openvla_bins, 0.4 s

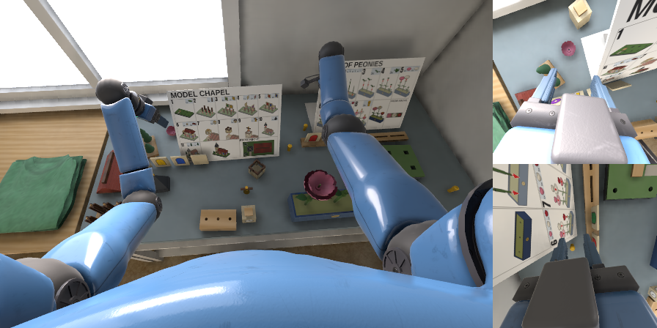R 333 -238 857, 27 52 81, 15 81 -57, 33. L -337 -163 779, 8 12 99, 93 36 -12, 67. Base. Camera 792, 0 -49 -87

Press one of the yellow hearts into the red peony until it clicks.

93 149 172 148 131 106 91 114 123 184 119 142 134 181 128 128 128
